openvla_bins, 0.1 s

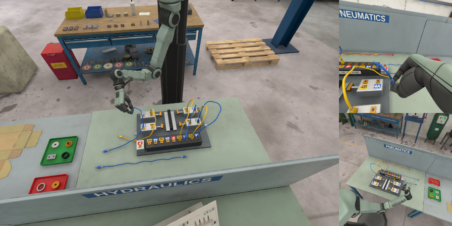R -268 -14 1107, 47 70 55, -27 70 -66, 0, tips 19 43 148, 22 69 150, 8 54 76, -14 52 67. Base. Camera 1033, -1 -62 -79

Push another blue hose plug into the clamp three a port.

141 127 140 131 135 119 0 128 128 128 128 128 128 128 128 128 128 128 128 128 128 128
